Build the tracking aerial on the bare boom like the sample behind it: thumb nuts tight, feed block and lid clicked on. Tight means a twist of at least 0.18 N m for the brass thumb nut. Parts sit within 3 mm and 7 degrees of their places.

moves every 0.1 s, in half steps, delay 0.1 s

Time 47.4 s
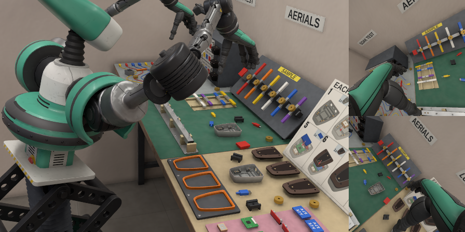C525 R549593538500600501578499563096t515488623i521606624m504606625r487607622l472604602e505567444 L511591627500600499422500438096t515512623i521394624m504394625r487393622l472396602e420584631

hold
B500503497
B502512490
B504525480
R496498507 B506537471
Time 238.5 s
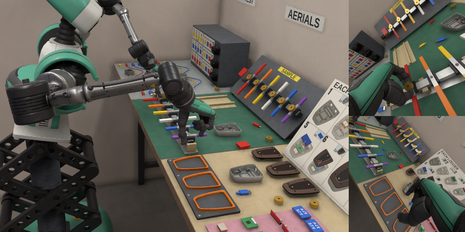C525 R518626486501600500574499567032t515514625i515579625m507544574r490540566l479539559e420594458 L493652622499600500405499470017t516469623i524436625m506437625r490460559l478459554e429569683

L500500502498596500500
L502498502498584500500
L502498502498578500500t499485495r500499499l500500499e482558538
L500498500500578500500e496578536
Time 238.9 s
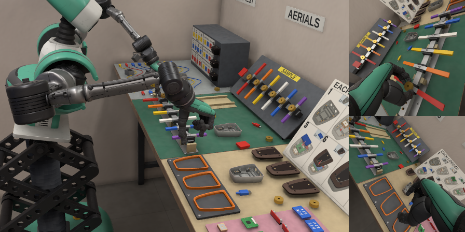C525 R518626486501600500574499567032t515514625i515579625m507544574r490540566l479539559e420593458 L493652622499600500408499539017t516468623i524436625m506437625r490459557l478459552e419577695

L500500500500578500500e510590530
L502498500500584500500e522590516
L500498500500594500500e539582498
L500500500500602500500
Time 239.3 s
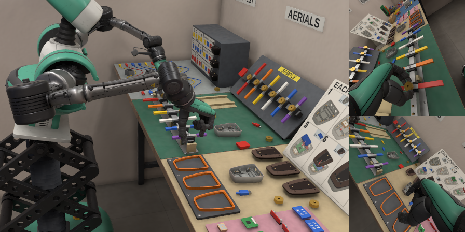C525 R518626486501600500574499567032t515514625i515579625m507544574r490540566l479539559e420594458 L493652623500600500444500583017t516469623i524436625m506436625r490458556l478459551e420594700

L502500500498608500500
L502498498498610500500
L500498498500610500500e578512439
L500498498502610500500
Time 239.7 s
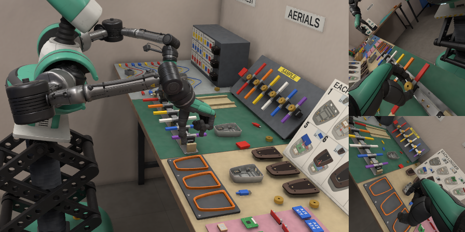C525 R518626486501600500574499567032t515514625i515579625m507544574r490540566l479539559e420593458 L493652623500600499517501598017t516469623i524436625m506437625r490458556l478459551e433605694

L500498498502610500500e573490424
L500498498500610500500
L500498498502610498500e552482425
L500498498502610498500e542454424
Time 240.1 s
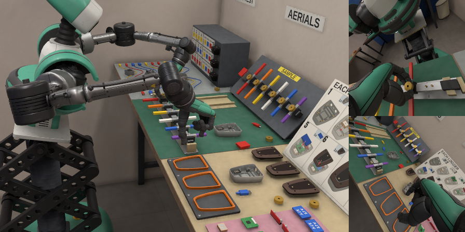C525 R518627486501600500574499567032t515514625i515579625m507544574r490540566l479539559e420594458 L493652623499600498583502556017t515469623i524436625m506436625r490458556l478459551e448605679

L500498498502610498500e530432428
L500498498502592498500e519444444
L500498500504552499500
hold
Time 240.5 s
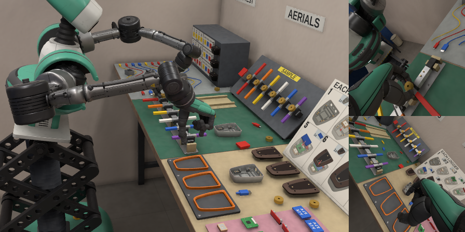C525 R518627486501600500574499567032t515514625i515579625m507544574r490540566l479539559e420594458 L493652622499600498599501484017t516469623i524436625m506437625r490458556l478459551e454595666

hold
hold
L500496500500494498500t499491497i499505498m500505498
L500496500500486498500t500498500i500501500m500501500
